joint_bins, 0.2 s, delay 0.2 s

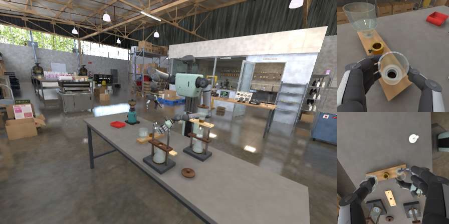R joints 108 17 -114 91 -72 15 -4, 563 -84 292, 3 -1 -100, -97 23 -3, 82, tips 0 -50 145, 23 48 147, 0 49 147, -23 101 131. L joints -2 17 -28 100 -16 -32 106, 548 22 76, 66 -49 -57, -59 -81 0, 51, tips 0 35 144, 23 -30 146, 0 -34 147, -23 -32 146. Torso joints 825. Base. Camera 1544 980 640, -74 -63 -25, -66 75 7

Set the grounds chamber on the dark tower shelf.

128 128 128 128 128 128 128 167 128 128 128 128 128 128 128 128 128 128 128 128 129 129 132 141 120 116 136 74 128 128 128 128 128 128 128 128 128 128 128 128 128 128 128 128
